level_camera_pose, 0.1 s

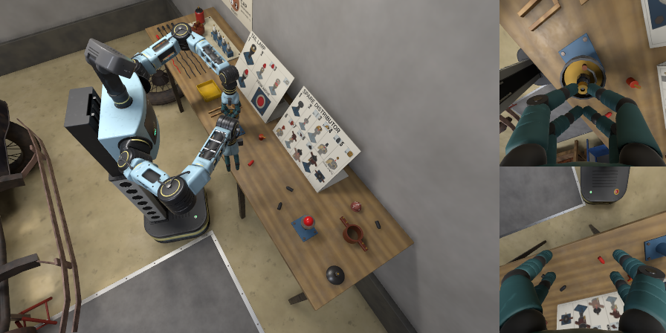R -77 998 595, 0 100 0, -19 0 98, 84, tips 19 -50 131, 19 50 131, -19 50 131, -19 -50 131. L -90 1063 894, -1 99 -12, 100 1 -2, 9, tips 19 13 131, 19 -13 131, -19 -7 128, -19 7 128. Base. Camera 1219, 0 87 49, 100 0 0
R481750399500600500481500598084t500500500i500500500m500500500r500500500 L478766474499599488600501498009t500500500i500500500m500500500r500500500 B500500500

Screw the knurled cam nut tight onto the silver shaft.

L476766474493599490586501449000t500493497i500511495m500501500r500499500
